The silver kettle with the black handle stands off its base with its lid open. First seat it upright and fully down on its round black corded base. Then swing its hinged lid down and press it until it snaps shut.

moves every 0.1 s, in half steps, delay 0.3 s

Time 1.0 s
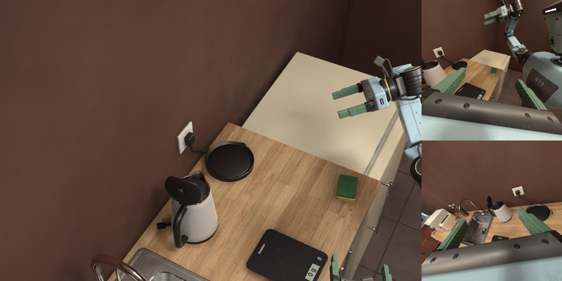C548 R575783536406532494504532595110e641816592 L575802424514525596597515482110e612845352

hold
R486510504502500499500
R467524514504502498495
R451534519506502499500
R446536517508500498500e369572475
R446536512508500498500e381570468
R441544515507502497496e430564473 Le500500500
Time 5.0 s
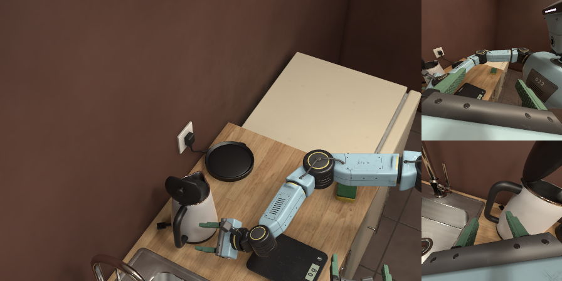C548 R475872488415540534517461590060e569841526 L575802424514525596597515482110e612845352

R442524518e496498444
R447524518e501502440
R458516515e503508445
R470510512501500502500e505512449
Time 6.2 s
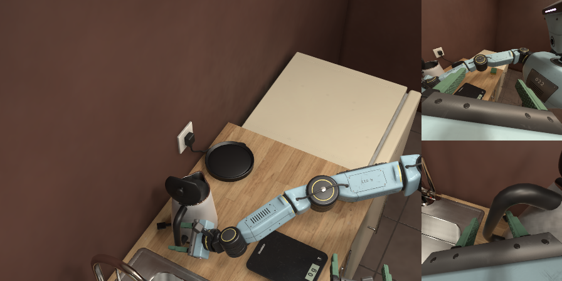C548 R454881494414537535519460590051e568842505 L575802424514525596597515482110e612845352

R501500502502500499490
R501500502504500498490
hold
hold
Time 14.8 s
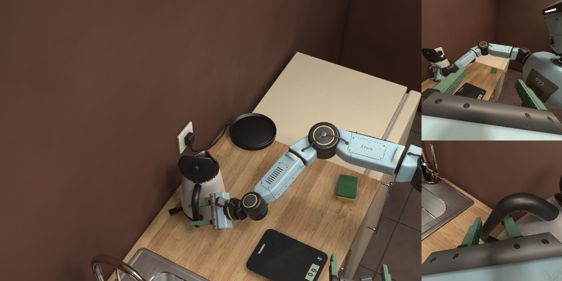C548 R468878511408538514492450586045e575833547 L575802424514525596597515482110e612845352

R502498499
R503498501505500497509
R503496501
R501502502496500500521
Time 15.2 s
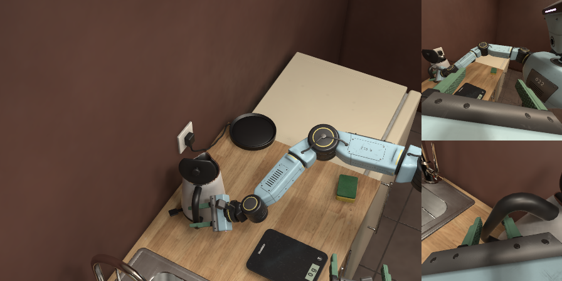C548 R468879510408537514493449586044e574833547 L575802424514525596597515482110e612845352

hold
R503508501
hold
hold
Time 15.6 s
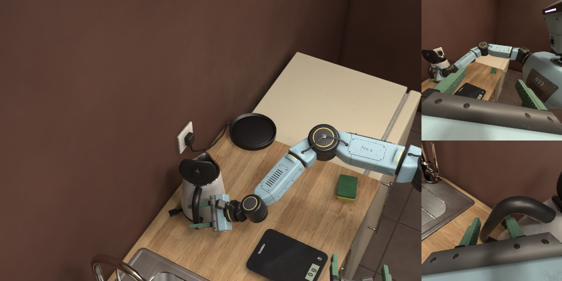C548 R468878510408537513493450587065e574833547 L575802424514525596597515482110e612845352

hold
hold
hold
hold
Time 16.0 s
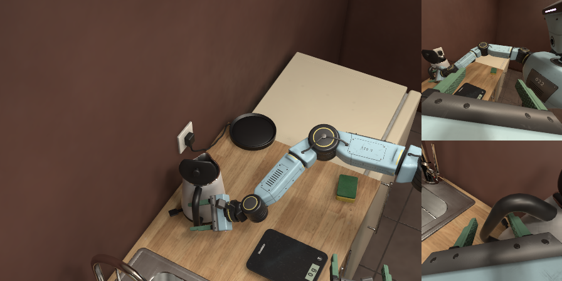C548 R468879510408537513492450586065e574833547 L575802424514525596597515482110e612845352

R499500498
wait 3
R521494497
R543486493500500500497
R566478489e519478535
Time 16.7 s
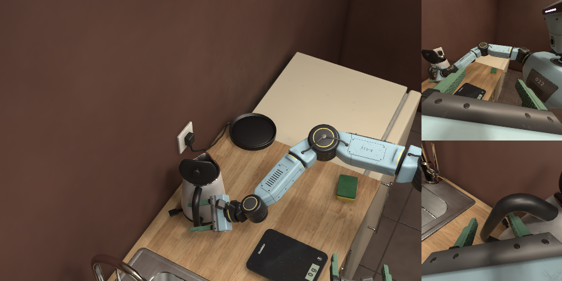C548 R468879510408537513492450586065e574833547 L575802424514525596597515482110e612845352

R579474489497502499495
R588476505492508497500
R592482527488516497500
R587490549482522495500
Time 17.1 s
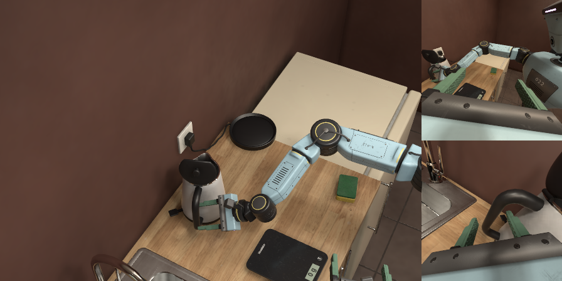C548 R479875508408537513492450587060e578830555 L575802424514525596597515482110e612845352

R580496566479524492496e550494558
R568500579479524492500
R558506590480524494500
R546512598482522495500
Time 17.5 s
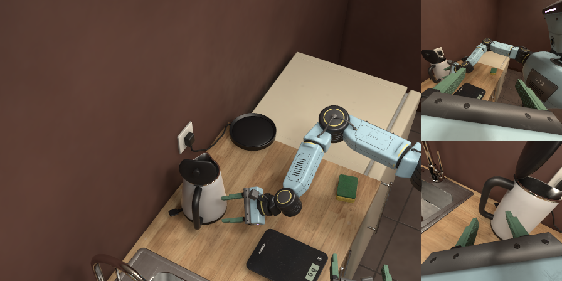C548 R499872516412542520502460592056e588829567 L575802424514525596597515482110e612845352

R537516602484520494500
R531516603486518493500
R525516601487516495497
R522516603487516495500
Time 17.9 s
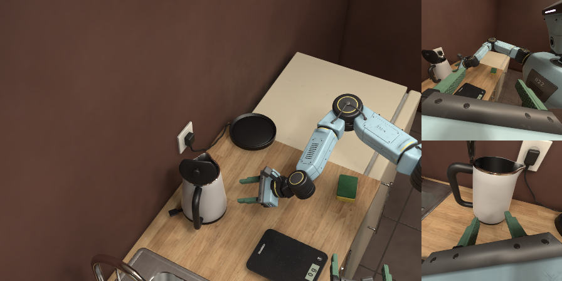C548 R511873536418549528517474595056e603831580 L575802424514525596597515482110e612845352

R519518602487516495500
R517518602489514496500
R515518601489514496500
R515518603488514497500
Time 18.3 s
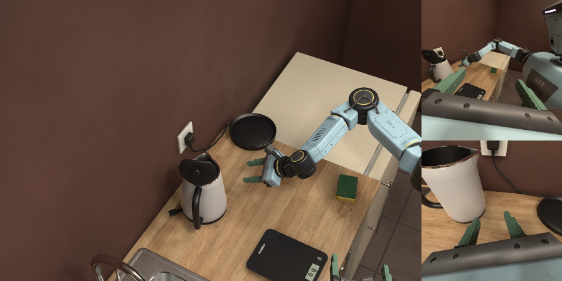C548 R516877559424556532528483595053e617834588 L575802424514525596597515482110e612845352

R515518601488514497500
R516518601489514496500
R516518601489514496497
R514518595490512498500
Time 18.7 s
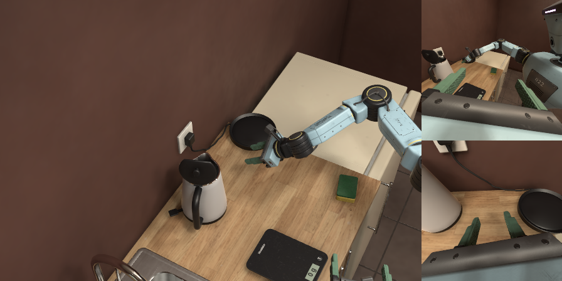C548 R519881582429561535537491592053e627835591 L575802424514525596597515482110e612845352

R513516589490512498500
R512512572492510497500
R509508551495508498500e504508500 Le502500499
R506506531497504499500
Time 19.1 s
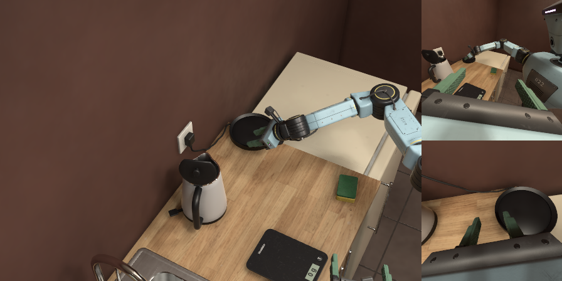C548 R522885603434566537546497589050e632835592 L575802424514525596597515482110e612845352

R503502516497502499500
R502502508
hold
R499500498
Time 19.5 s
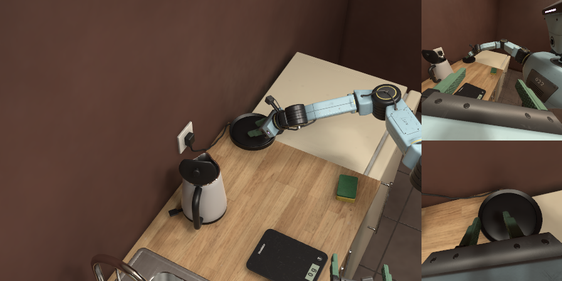C548 R524887613437568537550500586050e633836592 L575802424514525596597515482110e612845352

hold
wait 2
R498504501500494500504
R497506504501486497510
R495508509500478496500
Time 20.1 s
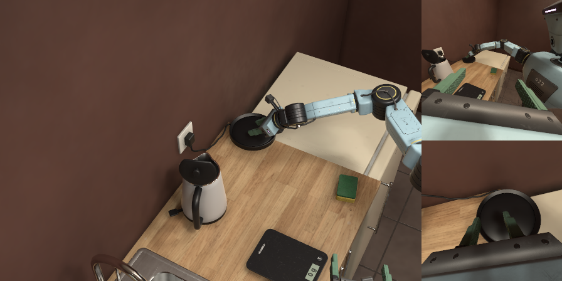C548 R524887614437568537551500586050e632836592 L575802424514525596597515482110e612845352

R494510510500474496507
R494512511499470494500
R494514511499466494508
R494514511499464494500
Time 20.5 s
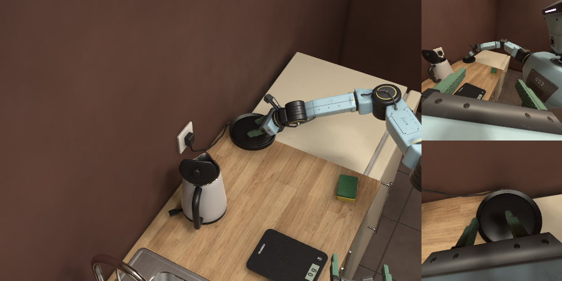C548 R523888615435570529540499592066e632836592 L575802424514525596597515482110e612845352

R494514511499464494509
R494512510499464494500
R494514511499466494506
R495514509498468496500
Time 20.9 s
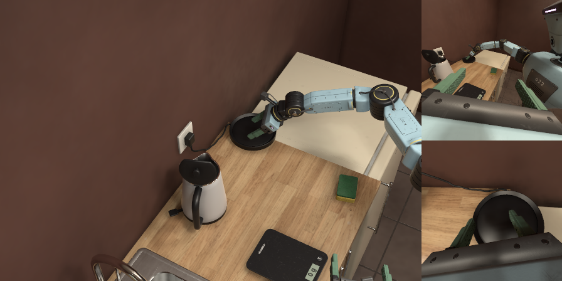C548 R522892618433573511515499599081e629835592 L575802424514525596597515482110e612845352

R496514506498472496500
R498518505501480497500
R497520504502486499500
R499518503500492500500
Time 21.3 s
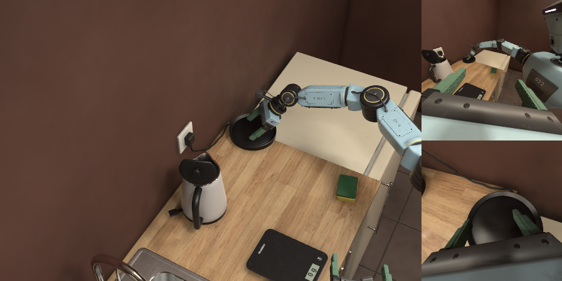C548 R521895620435576494490500600090e619835589 L575802424514525596597515482110e612845352

R498514501
R500512500
R500512500
R498508496500506500500
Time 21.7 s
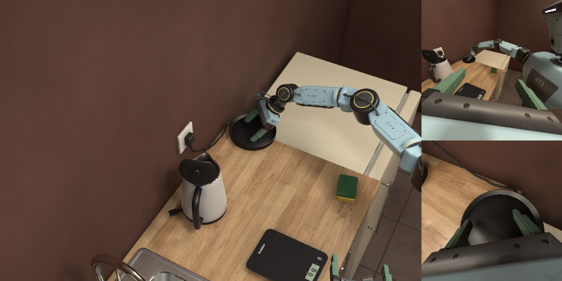C548 R520899621437576488481500598090e615836587 L575802424514525596597515482110e612845352

R494506492501510497500
R488508488501514497500
R488508488500518500500
R488508484500524500500
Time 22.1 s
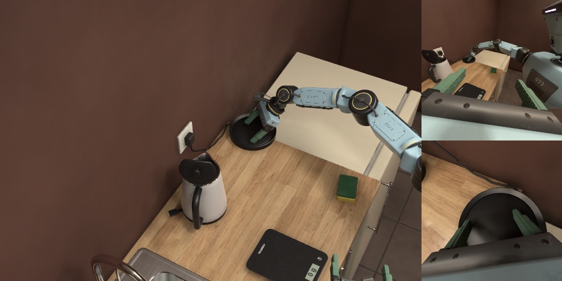C548 R520900621436576490484500599090e615836587 L575802424514525596597515482110e612845352

R484508481499528498500
R481508478499530498500
R480508476499534498500
R482508475499534498500
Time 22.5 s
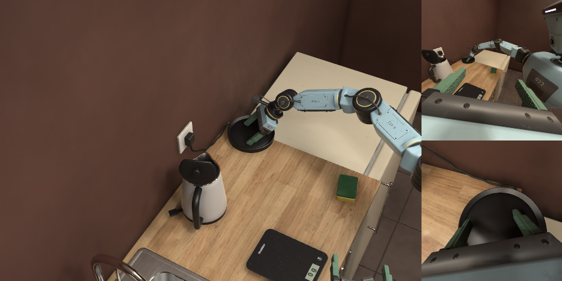C548 R518900618435576500500500600090e618835588 L576802424514525596597515482110e612845352

R483508477500532500500
R483508477500532500500
R483508477499534498500
R483506477499534498500
